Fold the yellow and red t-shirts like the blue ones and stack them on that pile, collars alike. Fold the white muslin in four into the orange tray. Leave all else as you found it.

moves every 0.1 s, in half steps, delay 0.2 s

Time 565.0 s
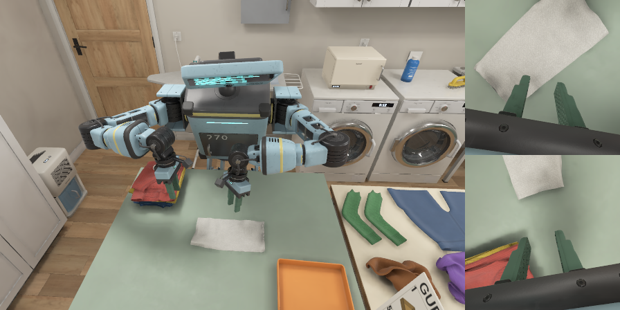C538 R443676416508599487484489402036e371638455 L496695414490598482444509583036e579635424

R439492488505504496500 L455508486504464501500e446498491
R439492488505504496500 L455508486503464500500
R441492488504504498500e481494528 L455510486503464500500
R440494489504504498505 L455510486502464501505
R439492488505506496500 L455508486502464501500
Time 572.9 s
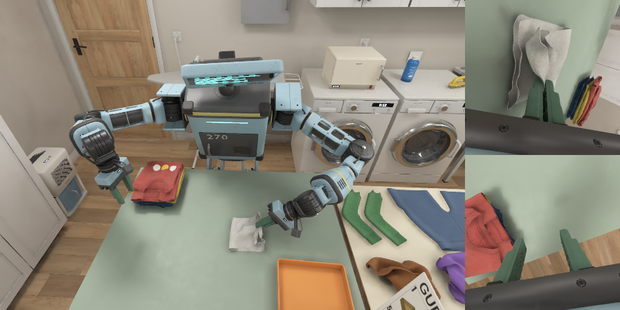C538 R406670408514599497475500403049e358638471 L519710403420560503440420506003e620666454

hold
hold
L498508499499500504500
L498516496501500508500
L498516496
L500510497502500501510
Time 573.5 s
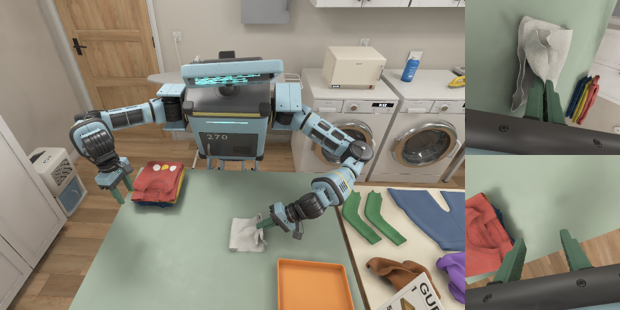C538 R406670408514599497475500403049e358638471 L519712403418557503443418506003e620667454

L497502498500500500508
L496498499500500500510
L496492499
L497490500500500500503
L504494501
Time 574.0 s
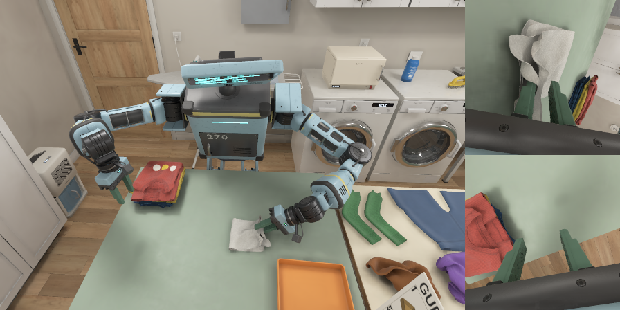C538 R406670408514599497475500403049e358638471 L518713402417556503445417505020e619670454

L514498498
L528500496
L538500497
L544496496500500497500
L544492496499500494500e519476512
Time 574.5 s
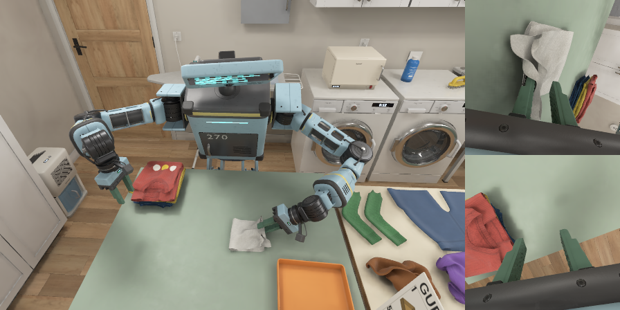C538 R406670408514599497475500403049e358638471 L522712402417556503445417505022e620669455

L539484495499500489500e515470507
L531480496498500483500
L518484496498500486500
hold
hold
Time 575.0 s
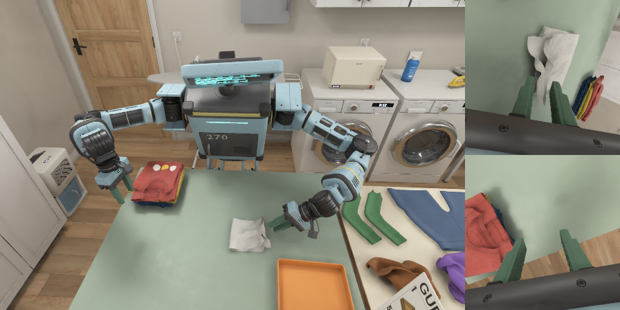C538 R406670408514599497475500403049e358638471 L532708401422563502437422506022e624663458

hold
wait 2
L499486502499502484506
L499472502498502470509
L494472501497500465500
L492488504498500466503
